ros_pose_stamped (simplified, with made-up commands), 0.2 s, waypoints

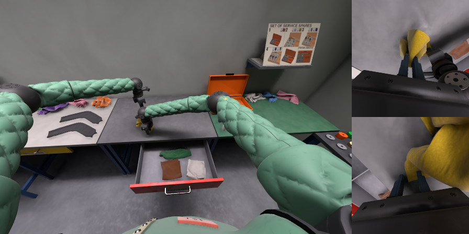R 774 164 813, 0 0 -100, 95 -31 0, 33. L 884 199 976, 0 0 -100, -87 -49 0, 11. Base. Head -5 44. Camera 149 -3 1580, 71 -6 -70, -9 -100 0
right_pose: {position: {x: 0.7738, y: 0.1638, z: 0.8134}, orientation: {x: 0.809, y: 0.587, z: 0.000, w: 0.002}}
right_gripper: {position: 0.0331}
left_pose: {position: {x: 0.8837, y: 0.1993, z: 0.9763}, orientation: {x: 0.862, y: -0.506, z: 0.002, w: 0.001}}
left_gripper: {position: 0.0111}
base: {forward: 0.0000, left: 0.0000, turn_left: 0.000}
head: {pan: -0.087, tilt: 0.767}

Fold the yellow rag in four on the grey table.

right_pose: {position: {x: 0.7739, y: 0.1631, z: 0.8107}, orientation: {x: 0.809, y: 0.587, z: -0.002, w: 0.000}}
right_gripper: {position: 0.0330}
left_pose: {position: {x: 0.8842, y: 0.1993, z: 0.9760}, orientation: {x: 0.862, y: -0.506, z: 0.001, w: 0.001}}
left_gripper: {position: 0.0068}
head: {pan: -0.090, tilt: 0.769}
